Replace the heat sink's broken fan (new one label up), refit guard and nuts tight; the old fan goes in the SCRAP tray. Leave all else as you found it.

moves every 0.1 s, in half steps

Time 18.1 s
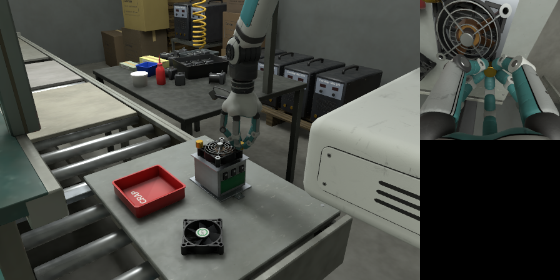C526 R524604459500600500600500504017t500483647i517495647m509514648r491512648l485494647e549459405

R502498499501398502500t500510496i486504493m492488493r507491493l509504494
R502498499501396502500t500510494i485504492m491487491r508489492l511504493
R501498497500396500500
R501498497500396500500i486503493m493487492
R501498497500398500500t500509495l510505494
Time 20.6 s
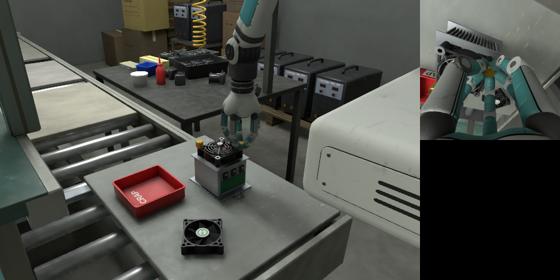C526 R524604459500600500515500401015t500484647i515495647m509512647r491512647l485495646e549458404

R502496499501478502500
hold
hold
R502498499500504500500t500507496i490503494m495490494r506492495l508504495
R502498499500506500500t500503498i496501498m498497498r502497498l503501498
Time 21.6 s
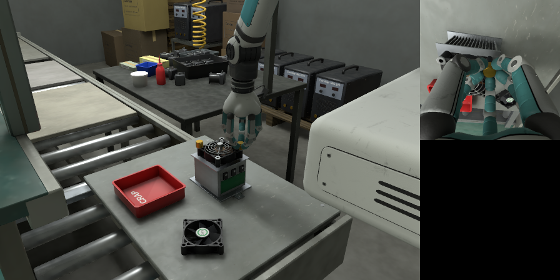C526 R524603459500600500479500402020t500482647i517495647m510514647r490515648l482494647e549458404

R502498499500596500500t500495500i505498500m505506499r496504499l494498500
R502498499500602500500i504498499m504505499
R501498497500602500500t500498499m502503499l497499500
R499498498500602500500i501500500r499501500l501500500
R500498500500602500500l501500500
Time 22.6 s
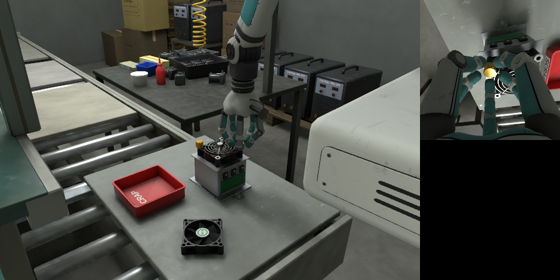C526 R524603459500600500416500555029t500477646i521493647m513519646r486518647l478493647e550458404

R502498499500602500500
R502498499500604500500
R502498499500604500500
R501498497500602500500
R501498497500602500500
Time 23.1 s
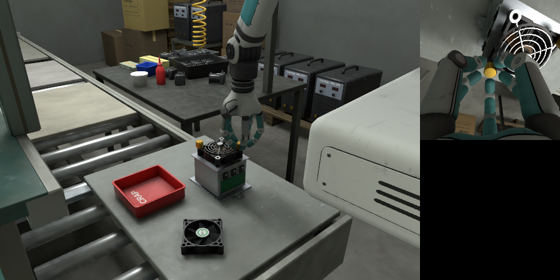C526 R524603459500600500498500600029t500477646i521493647m513519646r486518647l478493647e549458404

R502498499500602500500
R502498499500602500500
R502498499500604500500
R502498499502604499500
R502498499502602499500
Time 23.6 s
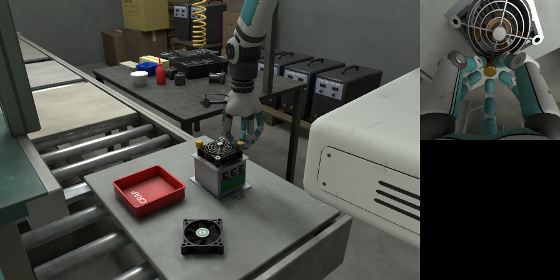C526 R524603459500600500582500558029t500477646i521493647m513519646r486518647l478493647e549458404

R499498498501602502500
R501498497501602502500
R502498499500602500500
R502498499500604500500
R501498497500596500500
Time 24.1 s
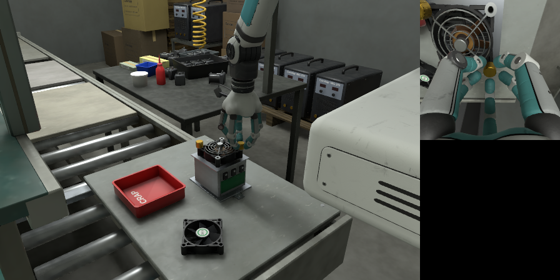C526 R524603459500600500594500466029t500477646i521493647m513519646r486518647l478493647e550458404

R501498497500560500500
hold
hold
hold
R502500499t500503500i496501499m499498500r502497500l503501500
R502502499500496500500t500504500i494502499m498496500r503496500l505502500
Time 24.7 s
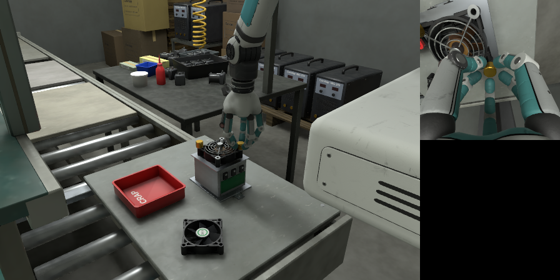C526 R524603459500600500587500451027t500479646i520494647m513518646r487517647l479493647e549458404

R502500499500492500500t500504500i495502500r503496500
R502498499500484500500t500505500i496501500m497496500r503496500l505502500
R501498497500462500500t500504500i495501500m497496500r503496500l505502500
R501498497500436500500i499500500r503496500l505502500
R501498497500416500500t500499500m497496500r501500499l500500499
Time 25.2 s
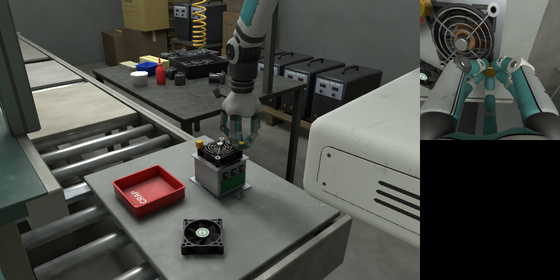C526 R524603459500600500599500486018t500483647i517495648m510514647r490513648l484495648e549458404

R502500499500404500500t500504498i494501497m497497498r504496497l506502497
R502500499500398500500t500507496i488503494m495493495r506492494l510504494
R502498499500396500500t500510495i485504492m493490492r508489493l514506492
R501498497500396500500
R501498497500396500500
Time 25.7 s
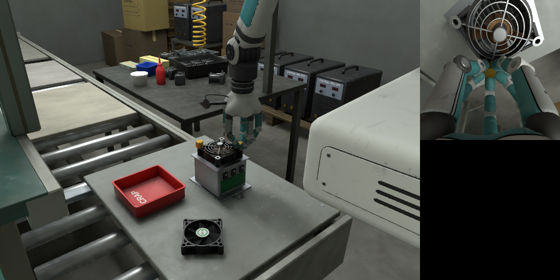C526 R524604459500600500568500573015t500484646i516496647m509513646r491513647l485494647e549458404

R502498499500396500500m494490494l512506493
R502498499500396500500i486502493
R502498499498398501500
R502498499498398501500
R501498497500396500500
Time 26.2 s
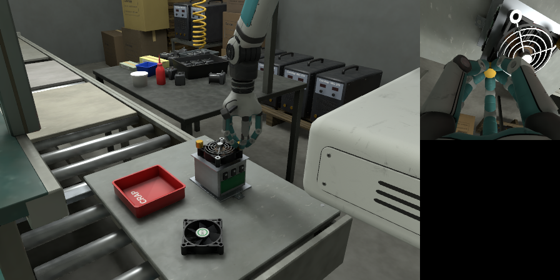C526 R524604459500600500477500597015t500484646i516496647m509513646r491513647l485495647e550459405

R501496497500396500500
R501498497500396500500
R502498499500398500500
R502496499500398500500
R501498497500396500500
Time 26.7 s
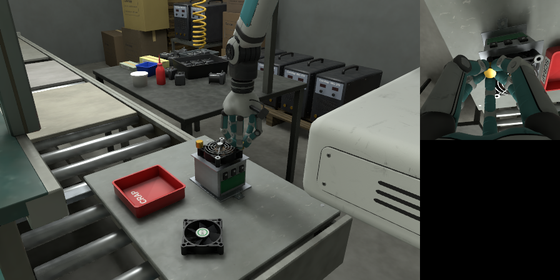C526 R524604459500600500407500536016t500484646i515496647m509513646r491513647l485495647e549459405

R501498497500396500500
R502496499500396500500
R502498499500396500500
R501498497500398500500
R501496497500398500500
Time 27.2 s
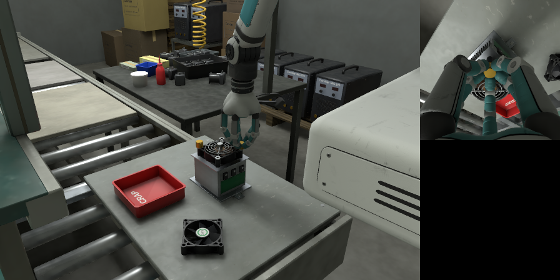C526 R524603459500600500418500443015t500484646i515496647m509513646r491513647l485495647e549459404

R502496499500396500500t500508496i486502492m495489494r506489493l512506493
R502498499500396500500
R502496499500396500500
R502494499500396500500
R502492499500404500500
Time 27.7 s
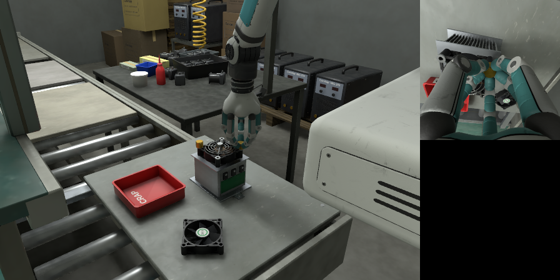C526 R524603459501600500501500400015t500484646i515495647m510512646r491513647l485495647e549458404

R502492499501440502500
hold
R502492499500498500500
hold
hold
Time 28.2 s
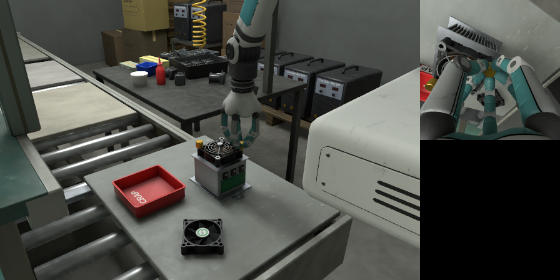C526 R524603459500600500519500402016t500484646i515495647m510512646r491513647l485495647e549458404

R502494499500502500500t500506497i489503494m495492495r505492495l510505494
R502498499500504500500t500502499i496501498m498497498r502497498l503502498
R502498499500510500500t500499500i501500500m501500500r499500500l499500500
R501496497500520500500m501500500
R501498497500542500500t500499500i501499500m501501500r499500500
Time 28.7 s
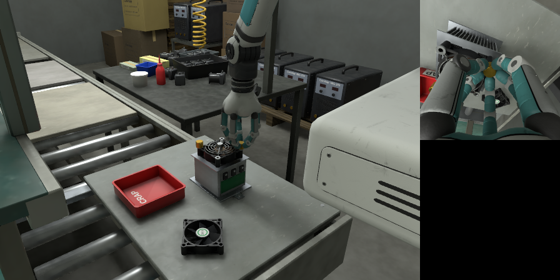C526 R524603459500600500506500400019t500482647i517495647m511513647r490514647l483495648e549458404

R502498499500564500500t500499500r500500499l500499500
R502498499500584500500t500497499i503499499m501503499r498502499l497499499
R502498499500596500500t500495499i505499499m502504499r497504499l494497499
R501500497500602500500t500496500m502504500r497504500l495498499
R501500497500602500500l497499500
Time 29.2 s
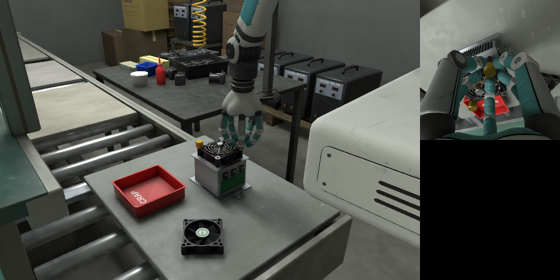C526 R524603459500600500429500430028t500478646i521493646m513517646r487518646l478493646e550458404

R501498497500602500500
R502498499500604500500
R502498499500604500500
R502498499500602500500
R502498499500602500500r501500500
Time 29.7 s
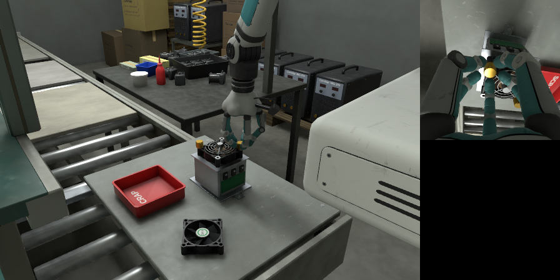C526 R524603459500600500400500509029t500477647i522493646m513518646r486518646l478493647e550458404

R502498499500602500500
R501498497500602500500
R501498497500602500500
R502498499500604500500
R502498499500604500500
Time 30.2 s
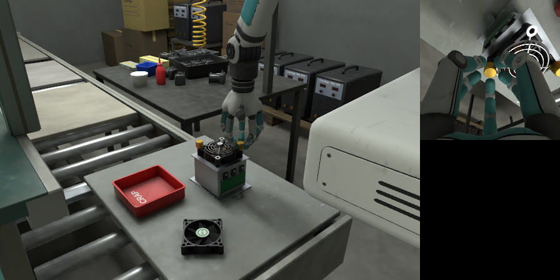C526 R524603459500600500460500592029t500477647i522493646m513518646r487518646l478493647e550458404

R502498499500602500500
R501498497500602500500
R501498497500602500500
R502498499500602500500
R502498499500604500500
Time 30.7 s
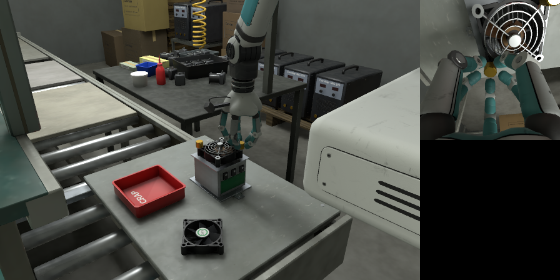C526 R524603459500600500553500585029t500477647i522493646m513518646r487518646l478493647e550458404

R502498499500604500500
R499498498500602500500
R499498498500602500500
R502498499502602499500
R502498499502602499500
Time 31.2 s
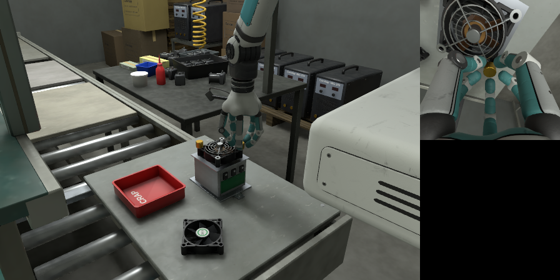C526 R524603459500600500600500504029t500477647i522493646m513518646r487518646l478493647e549458404

R501498497500604500500
R501498497500596500500
R502498499500560500500
hold
hold
